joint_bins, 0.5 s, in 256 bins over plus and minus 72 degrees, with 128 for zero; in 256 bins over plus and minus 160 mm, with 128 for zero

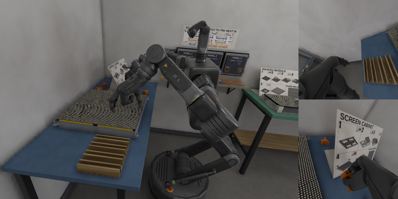R joints 102 52 -109 99 -126 79 -68, 562 -327 132, 12 10 -99, 58 -81 -1, 2, tips 17 33 124, 16 56 125, 6 45 63, -10 42 56, -22 42 51. L joints 136 92 -95 119 75 -101 50, 359 475 347, 0 0 -100, -86 -51 0, 95, tips 15 8 124, 24 -101 126, 7 -101 125, -10 -40 66, -22 -39 60. Torso joints 254. Base. Camera 229 1005 651, 8 -89 -44, -99 -12 7

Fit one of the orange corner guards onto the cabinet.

122 87 133 83 139 134 127 0 127 129 127 129 127 128 128 128 128 128 129 127 128 128 128 127 128 127 128 128 129 128 250 128 128 128 128 128 128 128 128 128 128 128 128 128 128 128 130 128 128 128
